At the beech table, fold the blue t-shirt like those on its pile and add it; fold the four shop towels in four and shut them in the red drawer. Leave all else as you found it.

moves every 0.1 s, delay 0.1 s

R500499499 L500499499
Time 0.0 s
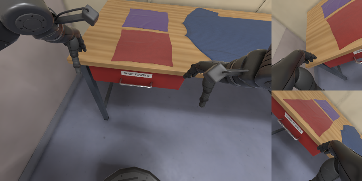C554 R552576308500600500486500599096t515488623i521606624m504606625r487607622l472604602e620570272 L454568331500600500514500401096t515512623i521394624m504394625r487393622l472396602e392546270 E492537

E489494
E464479
E432460
E409446
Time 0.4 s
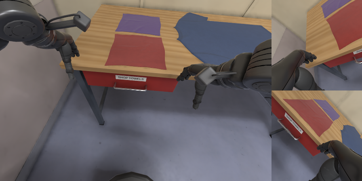C551 R545577311500600500478500598096t515488623i521606624m504606625r487607622l472604602e617571280 L446569327500600500522500402096t515512623i521394624m504394625r487393622l472396602e389547261 E487534

E404444
E422454
hold
hold
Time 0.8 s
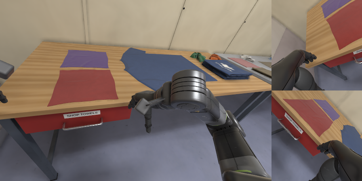C536 R514582320500600500445500584096t515488623i521606624m504606625r487607622l472604602e591576316 L415575299500600500555500417096t515512623i521394624m504394625r487393622l472396602e385553217 E465522

hold
hold
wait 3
E495501
E474506
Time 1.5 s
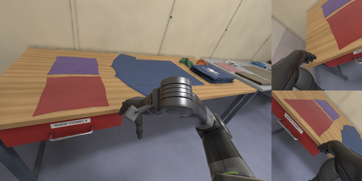C534 R510583320500600500442500581096t515488623i521606624m504606625r487607622l472604602e587577320 L412576295500600500559500419096t515512623i521394624m504394625r487393622l472396602e386553212 E463520

E442514
E409523
E385529
E375531
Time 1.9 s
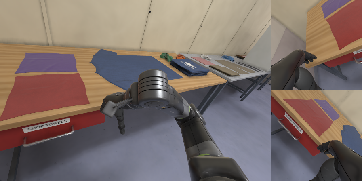C534 R491583321500600500427500568096t515488623i521606624m504606625r487607622l472604602e567577335 L401576277500600500574500432096t515512623i521394624m504394625r487393622l472396602e391553191 E451523

E383529
E408523
E444514
hold
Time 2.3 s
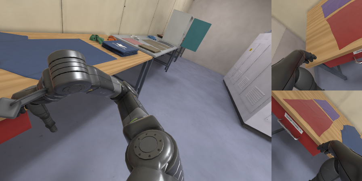C532 R446583305500600500403500522096t515488623i521606624m504606625r487607622l472604602e504578356 L389576222500600500598500478096t515512623i521394624m504394625r487393622l472396602e423554142 E422530

hold
hold
hold
hold
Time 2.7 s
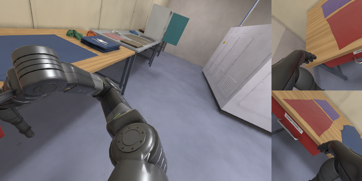C532 R438583299500600500401500513096t515488623i521606624m504606625r487607622l472604602e492578356 L390576211500600500599500488096t515512623i521394624m504394625r487393622l472396602e432554135 E417532

hold
R501498499 L501498499
R501494499e502494501 L501494499
R502489499500500501500e506485502 L502488499500500501500e502499503
R502482499e510476502 L503481499e504497505
R502477499e511472500 L503477499e506492506
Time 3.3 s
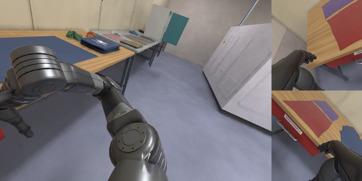C532 R437583299500600500401500513096t515488623i521606624m504606625r487607622l472604602e491577356 L389575211500600500599501487096t515512623i521394624m504394625r487393622l472396602e431555136 E417532

R501472499e510468499 L501472499e508484506
R502470499e508467499 L501470499e508482507
R501473499e508470499 L501473499500500501500e508482506
R500476499500500501500e509473498 L501476499e509481504
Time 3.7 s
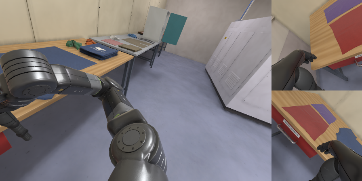C532 R429583300499600500401500513096t515488623i521606624m504606625r487607622l472604602e486576357 L381575212499600500599501488096t515512623i521394624m504394625r487393622l472396602e425561139 E417532

R500476499e509473498 L500477499e509480504
R501476499e508473498 L500476499e508479504
R501477499e507474498 L501478499e508480504
R501478499e507475498 L501478500e507481504
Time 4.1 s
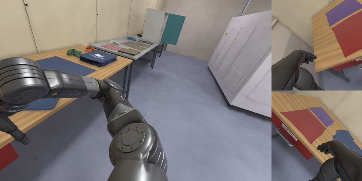C532 R421585301499600500401499512096t515488623i521606624m504606625r487607622l472604602e482576357 L373577213499600500599501488096t515512623i521394624m504394625r487393622l472396602e421564142 E417532

R501479499e506475498 L500479500e507482504
R500479499e506476498 L500480499e507482504
R500477500e505475498 L501478499e507481504
R501476499e504474498 L501477499e506481505
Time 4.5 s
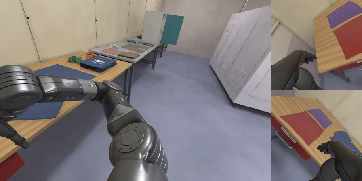C532 R414587302499600500401499512096t515488623i521606624m504606625r487607622l472604602e478576357 L367579213499600500599501488096t515512623i521394624m504394625r487393622l472396602e418567144 E417532

R501479499e504476498 L501480499500500499500e505483505
R500481499500500500500e504478498 L500481499e505484504
R500482499e504478498 L500481499e505484504
R501480499e504477498 L500480499e505484504
